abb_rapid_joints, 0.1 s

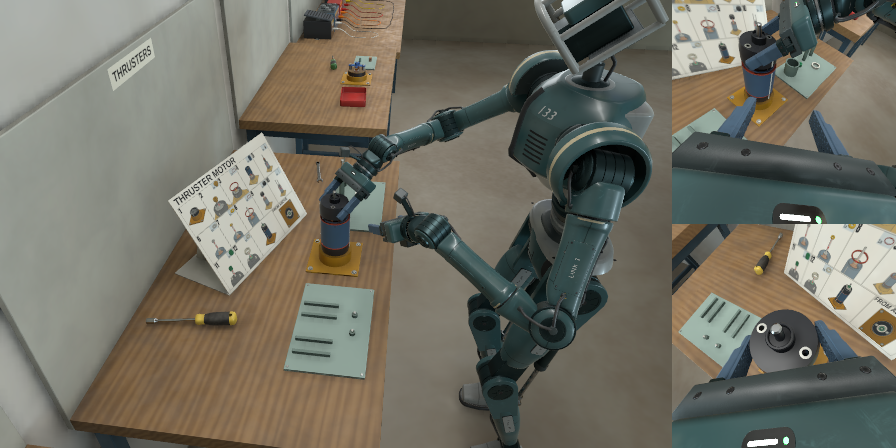R joints 47 25 -58 91 -143 51 18, 593 -28 185, 61 46 -65, 61 -80 1, 83. L joints 10 31 -20 120 -119 59 -28, 445 77 215, 44 -75 -50, -87 -50 -1, 75. Torso joints 479. Base. Camera 489 1115 990, 7 -80 -60, -100 -8 0
T_ROB_R: MoveAbsJ [47.2,25.3,-57.9,91.0,-142.7,50.9,18.1], vmax, fine, tool0;
T_ROB_R: g_MoveTo 82.5;
T_ROB_L: MoveAbsJ [10.1,30.6,-20.4,119.6,-118.6,59.2,-27.6], vmax, fine, tool0;
T_ROB_L: g_MoveTo 75.4;
Set_torso [478.6];
Set_base [0.0,0.0,0.0];

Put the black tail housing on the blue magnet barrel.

T_ROB_R: MoveAbsJ [47.0,25.7,-59.3,90.4,-143.2,49.3,18.8], vmax, fine, tool0;
T_ROB_R: g_MoveTo 72.5;
T_ROB_L: MoveAbsJ [10.1,30.6,-20.4,119.7,-118.6,59.3,-27.5], vmax, fine, tool0;
Set_base [0.1,-0.1,0.0];
